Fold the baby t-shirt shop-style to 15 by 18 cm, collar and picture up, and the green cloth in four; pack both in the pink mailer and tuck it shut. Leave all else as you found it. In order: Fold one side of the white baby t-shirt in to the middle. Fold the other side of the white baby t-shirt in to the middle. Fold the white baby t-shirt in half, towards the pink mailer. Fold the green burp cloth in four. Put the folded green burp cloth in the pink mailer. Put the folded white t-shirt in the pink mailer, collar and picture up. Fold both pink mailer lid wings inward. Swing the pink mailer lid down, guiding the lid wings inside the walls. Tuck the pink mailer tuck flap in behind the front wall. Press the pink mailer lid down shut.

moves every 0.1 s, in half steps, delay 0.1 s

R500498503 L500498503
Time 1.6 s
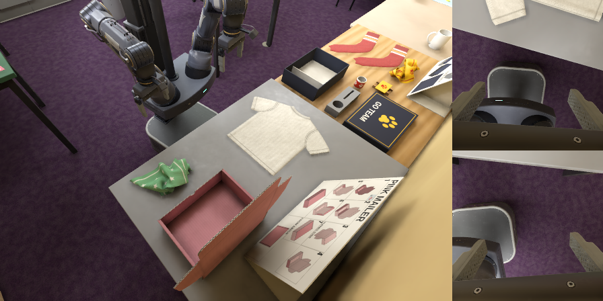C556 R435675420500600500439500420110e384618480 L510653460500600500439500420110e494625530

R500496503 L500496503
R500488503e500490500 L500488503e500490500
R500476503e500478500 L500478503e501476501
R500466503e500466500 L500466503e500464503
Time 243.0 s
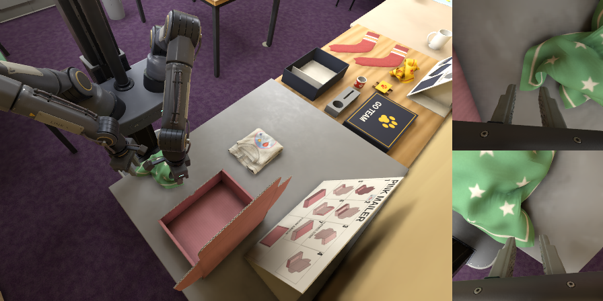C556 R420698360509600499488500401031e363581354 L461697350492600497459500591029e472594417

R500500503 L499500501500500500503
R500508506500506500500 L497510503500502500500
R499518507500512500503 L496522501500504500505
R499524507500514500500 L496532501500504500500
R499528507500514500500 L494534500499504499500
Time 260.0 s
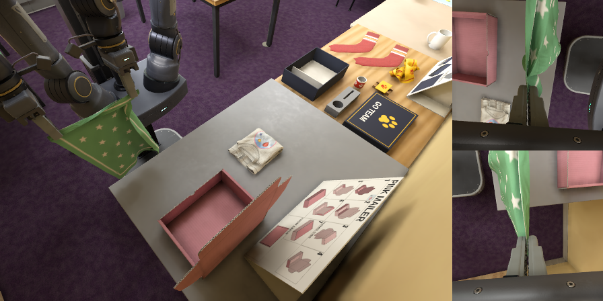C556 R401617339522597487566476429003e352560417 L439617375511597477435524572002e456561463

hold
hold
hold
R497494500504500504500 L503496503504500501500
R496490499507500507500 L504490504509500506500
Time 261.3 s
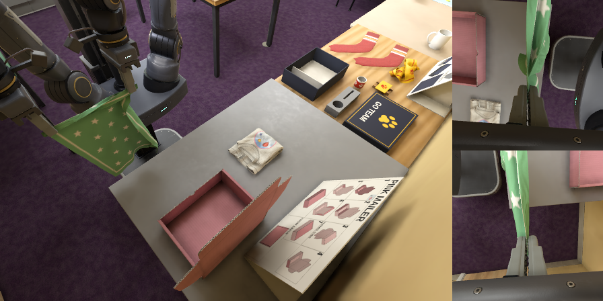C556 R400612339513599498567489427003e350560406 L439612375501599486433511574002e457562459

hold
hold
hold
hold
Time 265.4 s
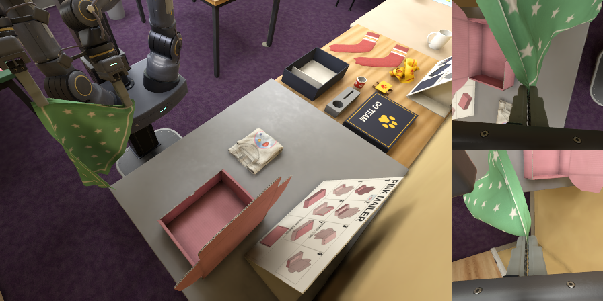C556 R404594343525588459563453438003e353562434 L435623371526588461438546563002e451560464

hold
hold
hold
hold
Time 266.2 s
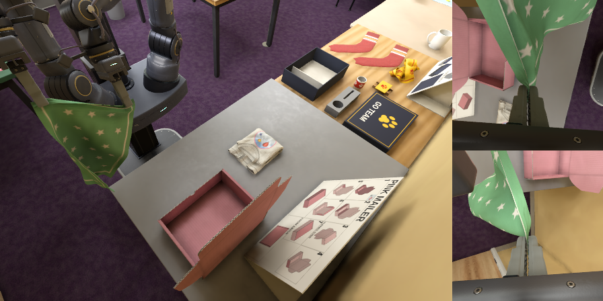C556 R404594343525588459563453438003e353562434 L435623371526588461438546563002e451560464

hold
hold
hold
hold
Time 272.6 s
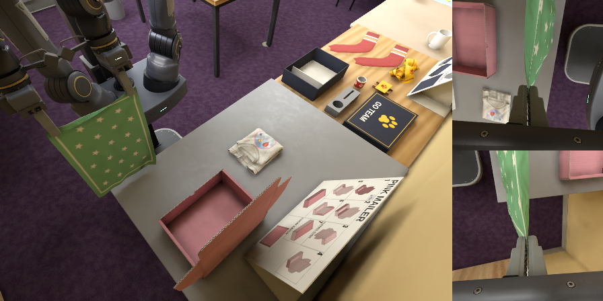C556 R399616341515597481566476429003e353560421 L438616376518597484435524572002e453561460

hold
hold
hold
hold
hold
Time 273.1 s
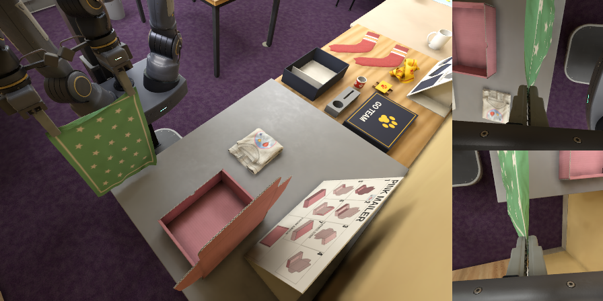C556 R399616341515597481566476429003e353560421 L438616376518597484435524572002e453561460

hold
R497498506501500501500 L497500506501500501500
R493498510 L493500510
R487500516503500503500 L489500517503498503500
R483502520503500503500 L485500521
R479502524503500503500 L481502526503500503500
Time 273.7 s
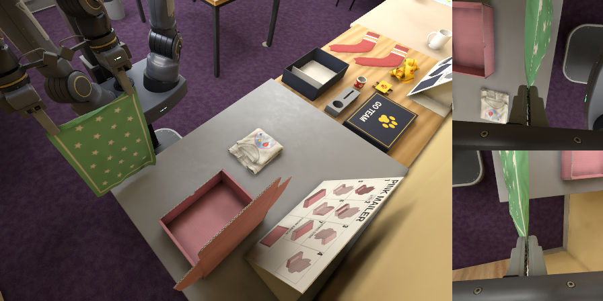C556 R398616342514597482566477428003e353560422 L437617377517597485435523572002e453561460

R478502526503500503500e509504531 L476504527
R476504530 L476504530503500503500
R478504529503500503500 L478504529503500503500
R479504527503500503500 L479504527503500503500
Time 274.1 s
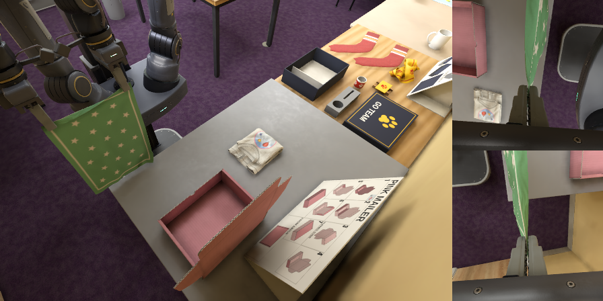C556 R394617347513598483566479428003e354561428 L432617382515598486434521573002e453560463

R481506523503500503500 L481506523503500503500
R485508519503500503500 L486508517503500503500
R490508513503500503500 L490510513503500503500
R493514507503500503500 L494514509
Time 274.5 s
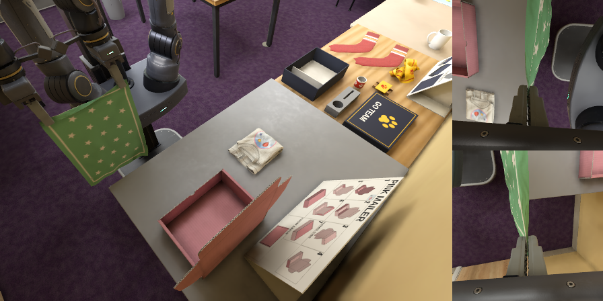C556 R390619351511598485567481428003e354562433 L428619387514598488434518573002e453560465

R496524504 L497522506501500501500
R499534504501500501500 L500534503503500503500
R500542503501500501500 L500542503
R500546503503500503500e507498493 L500548503
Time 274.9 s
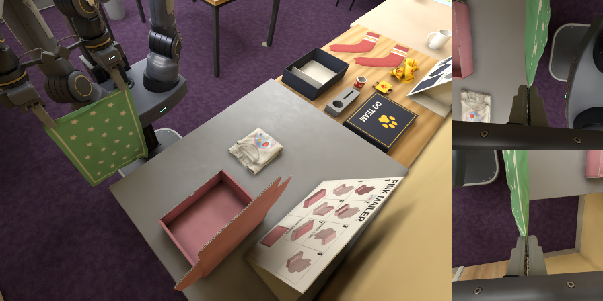C556 R389623352510599487567483427003e354562433 L427623388512599489434516573002e453560464

R499544501e507496493 L499546504501500501500
R499536501 L500536503
R500526503500500503500 L501526501503500503500
R504512499 L504514499
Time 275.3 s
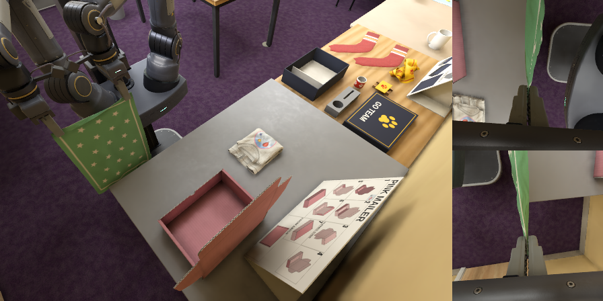C556 R389632352509599488567485427002e355561431 L427633388511599490434515573002e454560463

R508504491501500501500 L510504493
R517500483501500501500 L517500483501500501500
R522500477503500503500 L524500476
R529500470 L529500470503500503500
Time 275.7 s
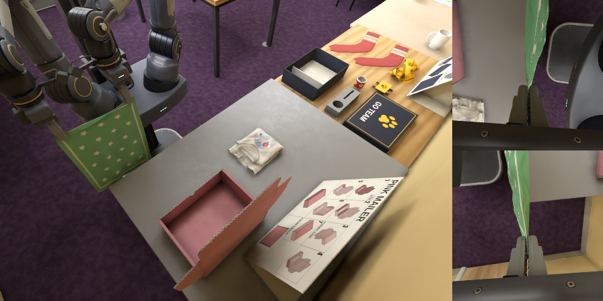C556 R391634351508599489567487427002e354560427 L429635386510599491434513574002e454561461

R529500467 L531500468
R529500467501502501500 L531500468501500501500
R531500468 L529500470
R528500471501500501500 L528500471501500501500
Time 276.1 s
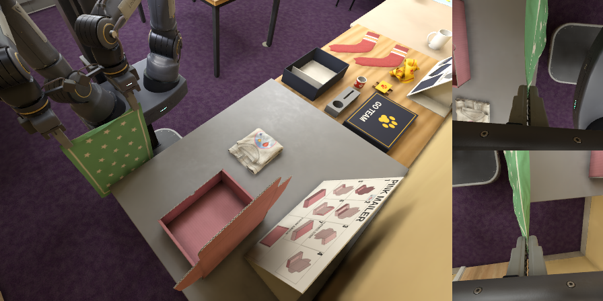C556 R397635344506599491567489427002e353560414 L435635379509599493433511574002e455562456

R525500474 L528502474e498508476
R525500474501500501500 L525502474501500501500
R525500474 L524500476501500501500
R525502474501500501500 L525502474
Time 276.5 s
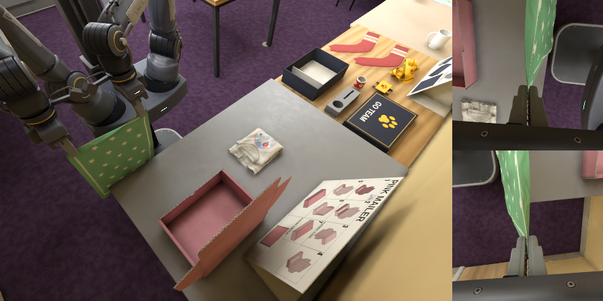C556 R402635338505600492567490427002e350561401 L441635373508600494433510574002e456564451

R525502474501500501500 L527502476501498501500
R525502474501500501500 L527504476503500503500
R524504476501500501500 L525504477
R525510477501500504500e495530428 L525510477501500501500
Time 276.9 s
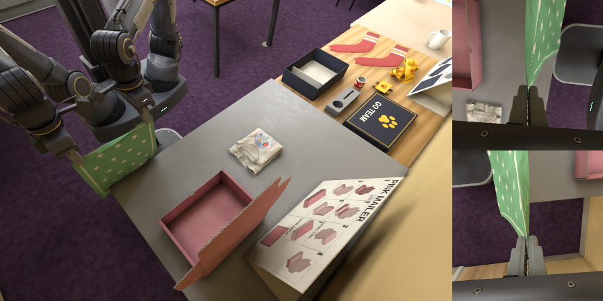C556 R408636332504600493567492426002e347565387 L446636367506600496433508574002e457566446

R522516477e498532428 L525516477503498500500
R522524477503500503500e502530435 L524524478504500501500
R522530477e509528442 L524530478503500503500
R524534478501500501500 L524534478
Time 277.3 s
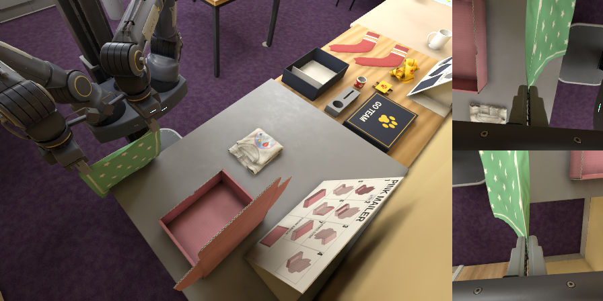C556 R412639326502600495567495426002e347571373 L451639362505600498433505574002e458570440

R522536477500500503500 L524536478501500501500
R522534477503500503500 L522536477501500501500
R522534477503500503500 L524536476503500503500
R524534476 L525536477
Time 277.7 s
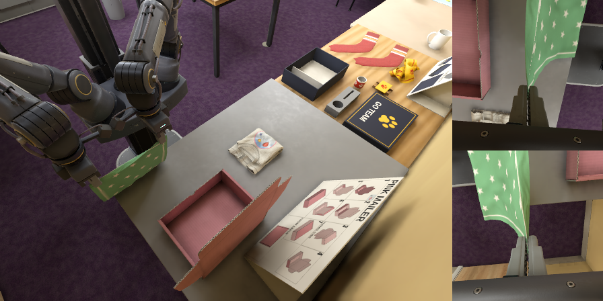C556 R417647321501600497567497426002e350577362 L456647356504600499433503574002e460574434

R524536476500500503500 L525534477503500503500
R524534476501500501500 L525534477
R522534477503500503500 L525534477501500501500
R524534476 L522536477
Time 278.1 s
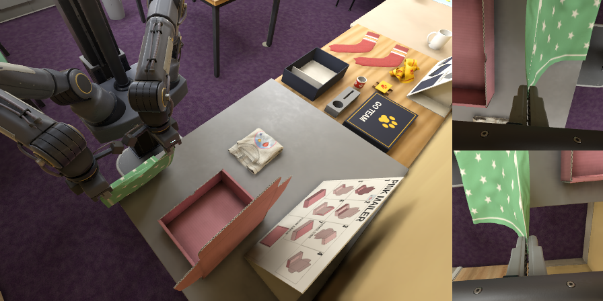C556 R422654315499600498567499426002e355583354 L461654351502600501433501574002e463579427

R525534477 L525536477
R524536476 L525536477
R524536476 L525534477
R522532477 L522532477
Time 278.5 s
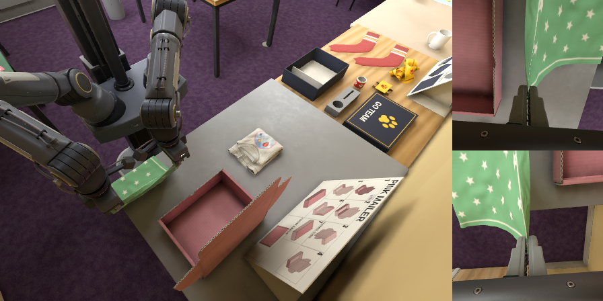C556 R428662310498600499567501426002e360589347 L466662345502600501433500574002e465586421

R520528480 L521530481
R514520486 L515522487
R510512493 L510514493
R506504497 L506506497
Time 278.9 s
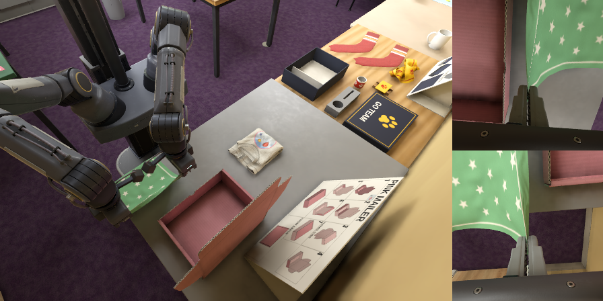C556 R432668305498600499567500426002e365594343 L470669341502600501433500574002e466592417

hold
hold
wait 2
R503498497496500496500 L503496500497500497500
R506496491493500493500e490504499 L507496493493500493500
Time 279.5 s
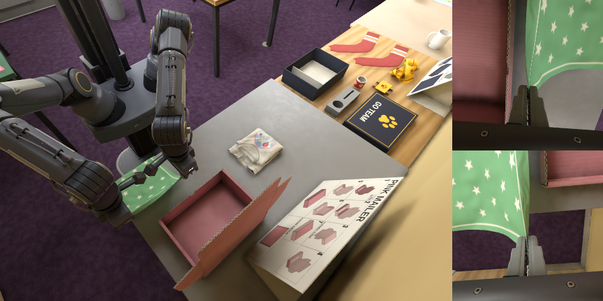C556 R432669305499600499567500426002e366595342 L471670340502600501433500574002e466593416

R511494483489500492500 L511494483491500492500
R515494479489500492500 L515494479490500490500
R518494476489500492500 L519496477489500492500
R518494479491500492500 L518496479490500493500
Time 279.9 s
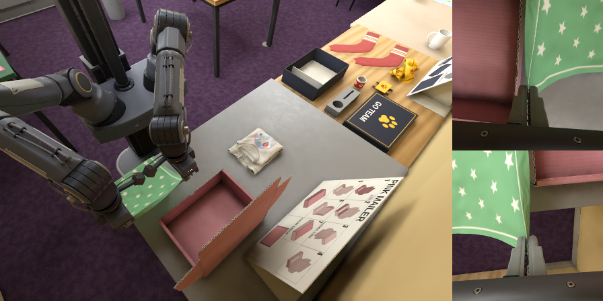C556 R434669301504600492567492426002e364595342 L473669336507600496433508574002e465592416

R515494481491500492500 L517496483491500492500
R515496484493500493500 L515496484493500493500
R514496486491500494500 L517496486493500493500
R517496486491500494500 L517496486493500493500
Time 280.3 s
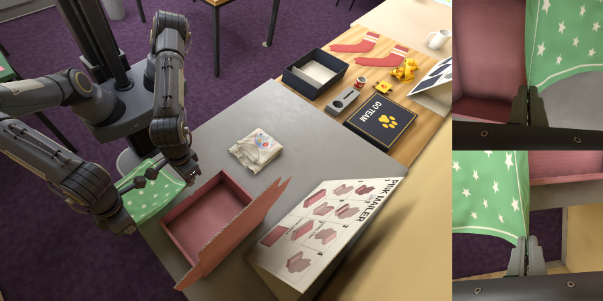C556 R438668297510599487566484427002e365595342 L476668332513599489434516573002e464593415

R515496487491500492500 L515496487493500493500
R513496487491500492500 L513496490491500494500
R508496491493498493500 L510496493491500494500
R506496497493498496500 L506496497493500493500
